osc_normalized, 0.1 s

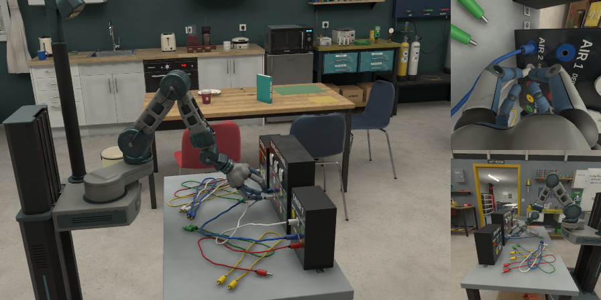R 643 66 88, 75 0 -66, 46 -70 54, 23, tips 0 -22 158, 20 0 157, 0 20 157, -28 0 157. Base. Camera 348 -1524 862, 9 93 -35, 99 -11 -3

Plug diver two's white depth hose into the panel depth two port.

[-0.010, -0.002, -0.056, 0.001, -0.005, 0.001, 0.81, 0.000, 0.008, 0.001, -0.008, 0.000, 0.000, 0.000, -0.010, 0.000, 0.000, 0.000, 0.000, 0.000, 0.000, 0.000]
